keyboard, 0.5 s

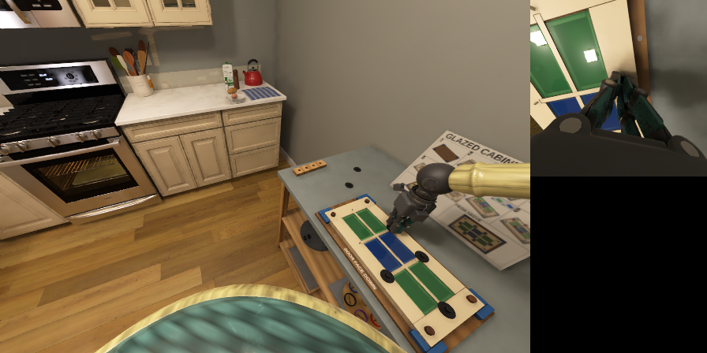R 469 562 348, 0 100 0, 99 0 -12, 7. Base. Camera 618, 0 68 73, 100 0 0

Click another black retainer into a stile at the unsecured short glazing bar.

> z20
